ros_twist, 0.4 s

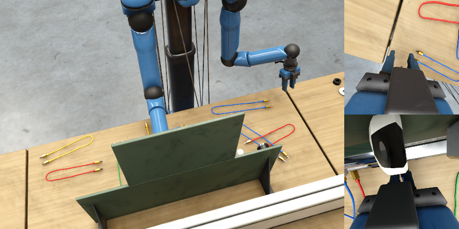R 632 -250 69, 35 0 -94, 1 -100 0, 15. L 295 491 134, 26 5 -97, 17 -99 0, 37. Base. Camera 1216 -311 1473, -57 10 -82, 24 97 -6

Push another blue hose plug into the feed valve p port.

right_twist: {linear: {x: 0.021, y: 0.000, z: 0.002}, angular: {x: 0.00, y: -0.03, z: 0.00}}
right_gripper: {position: 0.000}
left_twist: {linear: {x: 0.000, y: 0.000, z: 0.000}, angular: {x: 0.00, y: 0.00, z: 0.00}}
left_gripper: {position: 0.037}
cmd_vel: {linear: {x: 0.000, y: 0.000}, angular: {z: 0.000}}
